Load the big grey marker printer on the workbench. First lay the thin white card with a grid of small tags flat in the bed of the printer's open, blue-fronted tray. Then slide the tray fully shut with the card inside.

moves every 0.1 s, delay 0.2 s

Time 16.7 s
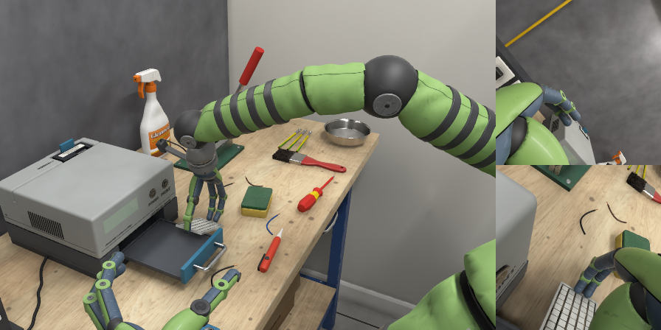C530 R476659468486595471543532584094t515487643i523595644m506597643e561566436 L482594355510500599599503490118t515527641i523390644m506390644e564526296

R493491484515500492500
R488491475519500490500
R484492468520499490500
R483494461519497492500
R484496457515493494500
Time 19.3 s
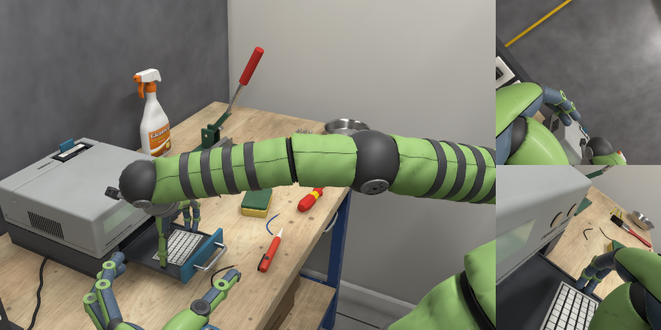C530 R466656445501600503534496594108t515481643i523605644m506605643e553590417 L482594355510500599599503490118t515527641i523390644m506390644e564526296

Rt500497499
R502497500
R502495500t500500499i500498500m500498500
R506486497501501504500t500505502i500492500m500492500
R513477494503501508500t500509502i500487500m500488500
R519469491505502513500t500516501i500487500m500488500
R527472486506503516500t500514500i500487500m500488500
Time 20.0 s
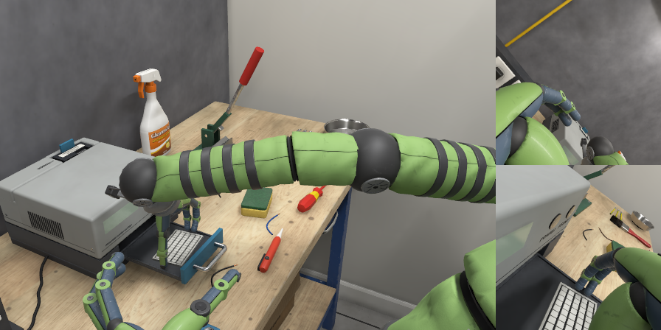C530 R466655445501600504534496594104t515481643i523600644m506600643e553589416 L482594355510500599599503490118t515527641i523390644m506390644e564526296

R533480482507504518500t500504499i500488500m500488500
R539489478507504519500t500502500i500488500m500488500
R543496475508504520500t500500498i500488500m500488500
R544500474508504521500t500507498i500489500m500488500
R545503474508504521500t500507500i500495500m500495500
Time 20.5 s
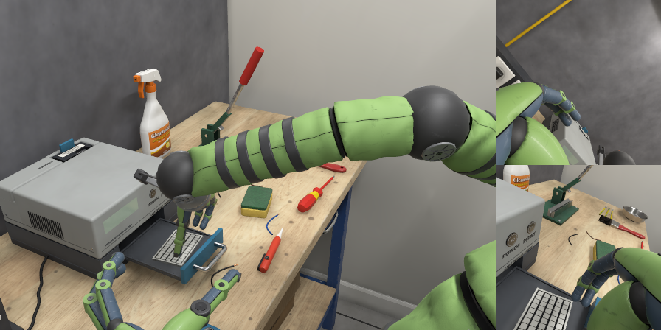C530 R475646439478597512539497592073t515491646i523580644m506580643e570564399 L482594355510499599599503490118t515527641i523390644m506390644e564526296

R540510477507504519500t500511501i500496500m500496500
R534522481506504516500t500512501m500498500
R522530488505503511500t500503500i500499500m500499500
R512532494t500502501i500497500m500498500
R505522499t500503500i500499500m500499500
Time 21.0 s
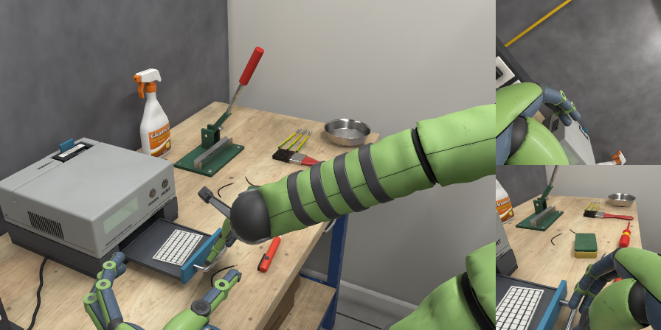C530 R490648430452585523544500590047t515507646i523569644m506570643e590558376 L482594355510499599599503490118t515527641i523390644m506390644e564526296

R502512501t500504501
Rt500506501i500498500
R501500500t500502500i500501500
Rt500501500i500499500
Ri500502500
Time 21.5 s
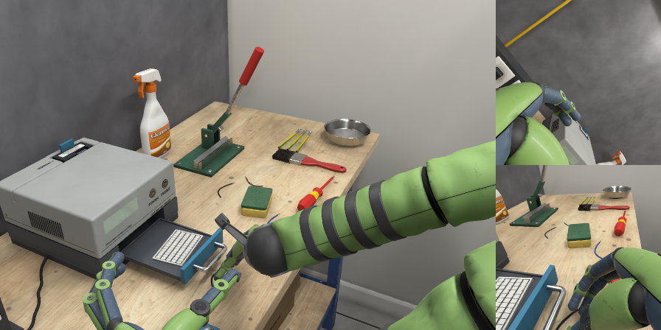C530 R493657428449582526545500589039t515513647i523567644m506568643e591565370 L482594355510500599599503490118t515527641i523390644m506390644e564526296

R497499503
R490499506
R479499512
R468499518
R458499523
R451499527
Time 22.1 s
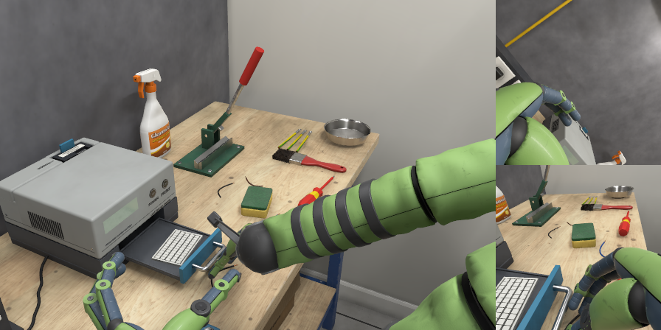C530 R489657430449582526545500589040t515513647i523568644m506568643e588566371 L482594355510500599599503490118t515527641i523390644m506390644e564526296

R449499527
R450499527
R457499523
R465499519
R474499514i501500501
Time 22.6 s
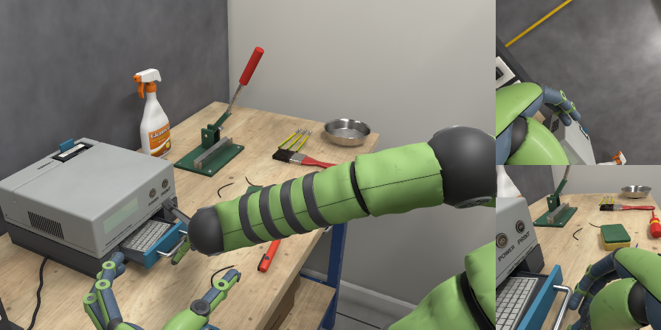C530 R468657441449582526546499589040t515513647i523568644m506568643e573574383 L482594355510500599599503490118t515527641i523390644m506390644e564526296

R480499511
R486499508
R490499506
R494499504
hold
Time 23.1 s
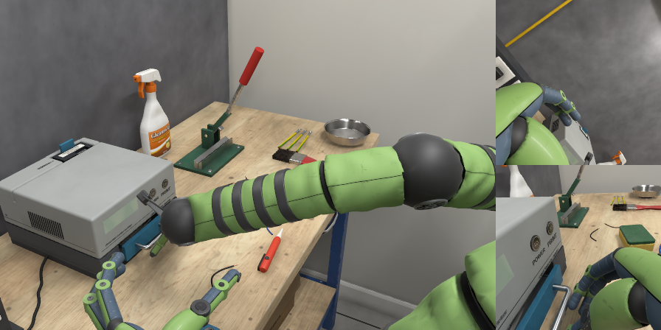C530 R458657446449582526545500589040t515513647i523569644m506568643e565580392 L482594355510500599599503490118t515527641i523390644m506390644e564526296

Ri501501500
hold
hold
R508496497t500495499i502505500m500505500
R519491491t500490499i502513500m500511501
R532482485t500485498i502520499m500515500
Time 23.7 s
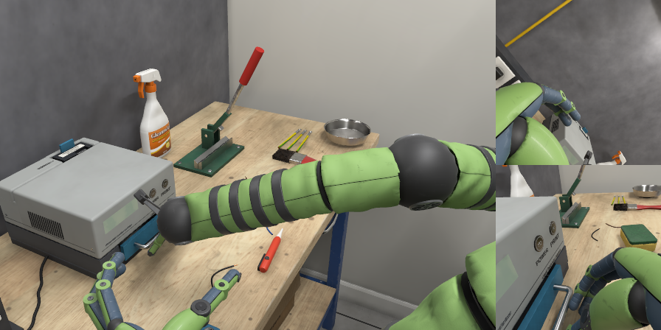C530 R457657446449582526546500589040t515513647i522568644m506568643e563582393 L482594355510499599599503490118t515527641i523390644m506390644e564526296

R540472480i500512500
R541463480i499504500
R538457482e536459485
R534456484i499498500e534462490
R530459486e531467493 L501499501
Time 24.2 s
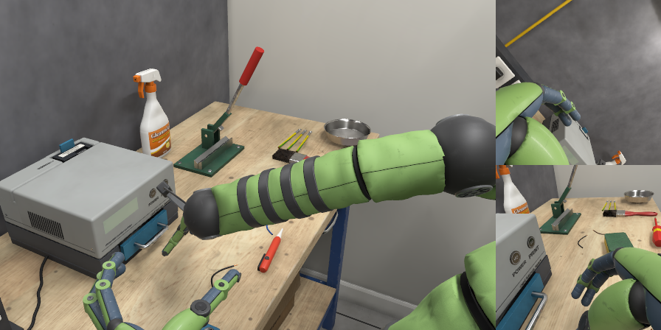C530 R470647440448582526545500589071t515498645i524585644m506584644e574570385 L482594355510499599599503490118t515527641i523390644m506390644e564526296

R524466488
R519474492
R512484496
hold
hold
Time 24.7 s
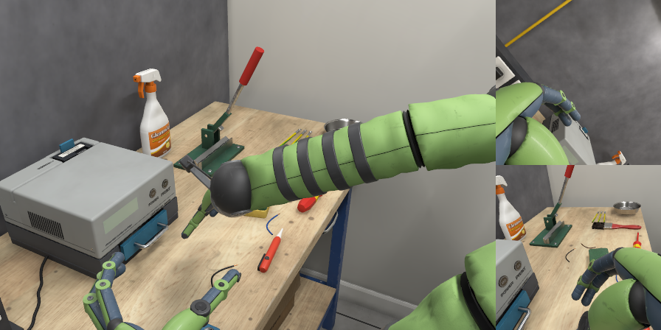C530 R480633434449582526545500589071t515498645i523584644m506584643e586557381 L482594355510499599599503490118t515527641i523390644m506390644e564526296

R501499500
hold
hold
hold
hold
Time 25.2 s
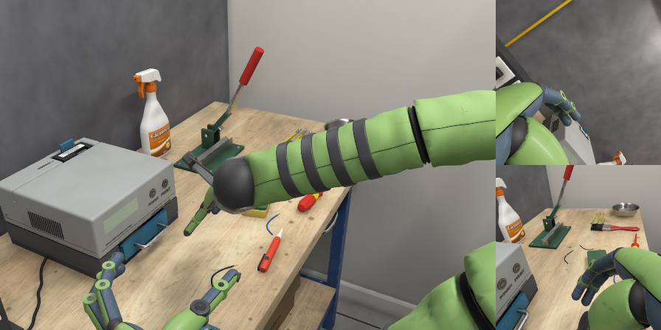C530 R481631434449582526545500589071t515498645i523584644m506584643e588556381 L482594355510499599599503490118t515527641i523390644m506390644e564526296

hold
hold
hold
hold
hold
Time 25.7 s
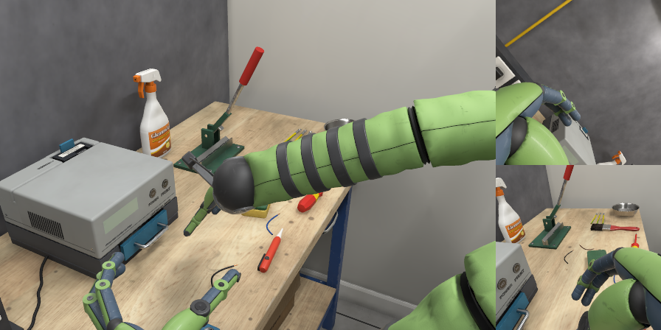C530 R481632434449582526545500589071t515498645i523584644m506584643e588556381 L482594355510500599599503490118t515527641i523390644m506390644e564526296

done
